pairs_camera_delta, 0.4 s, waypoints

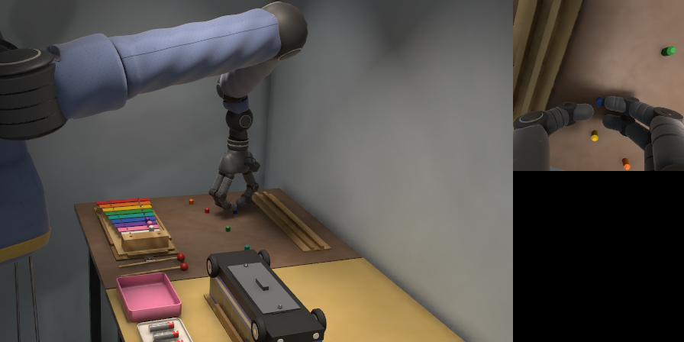R -64 104 1957, -6 95 30, -75 15 -64, 14, tips 0 -19 158, 15 18 160, -15 17 160. Base. Camera 719, 6 -95 -31

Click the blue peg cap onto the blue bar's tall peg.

position x=-1 y=+13 z=+4 rotation rx=+0.1 ry=+0.0 rz=-0.1 grip=-9 thumb thumb_x=+0 thumb_y=+4 thumb_z=+0 index index_x=+0 index_y=-4 index_z=+0 middle middle_x=+0 middle_y=-4 middle_z=+0 | base forward=+0 left=+0 turn_left=+0.0
